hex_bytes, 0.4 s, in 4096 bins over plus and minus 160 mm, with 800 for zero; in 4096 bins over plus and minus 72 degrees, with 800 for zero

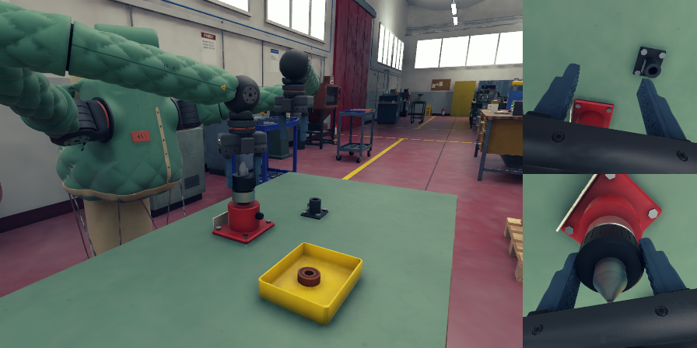R -47 205 731, 0 100 0, 94 0 34, 58. L 96 120 936, 0 100 0, 81 0 -58, 60. Base. Camera 337, 0 25 97, 100 1 0

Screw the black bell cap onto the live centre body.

8008008007FD801D388D980480080080080080073F800800800
